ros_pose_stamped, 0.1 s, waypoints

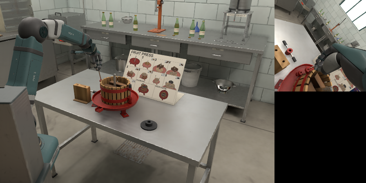R 664 -190 239, 10 -13 -99, 97 -20 13, 8, tips 15 34 124, 22 56 125, 4 57 125. Base. Camera -631 -428 716, 90 0 -44, 0 -100 1
pose: {position: {x: 0.6636, y: -0.1898, z: 0.2392}, orientation: {x: 0.774, y: 0.627, z: 0.000, w: 0.082}}
gripper: {position: 0.0081}
thumb: {thumb_x: 0.0149, thumb_y: 0.0335, thumb_z: 0.1240}
index: {index_x: 0.0217, index_y: 0.0564, index_z: 0.1250}
middle: {middle_x: 0.0044, middle_y: 0.0568, middle_z: 0.1251}
base: {forward: 0.0000, left: 0.0000, turn_left: 0.000}

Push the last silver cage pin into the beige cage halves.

pose: {position: {x: 0.6686, y: -0.1998, z: 0.2242}, orientation: {x: 0.799, y: 0.601, z: -0.002, w: 0.031}}
gripper: {position: 0.0000}
thumb: {thumb_x: 0.0151, thumb_y: 0.0472, thumb_z: 0.1198}
index: {index_x: 0.0207, index_y: 0.0494, index_z: 0.1221}
middle: {middle_x: 0.0047, middle_y: 0.0510, middle_z: 0.1224}
base: {forward: -0.0001, left: 0.0000, turn_left: 0.000}
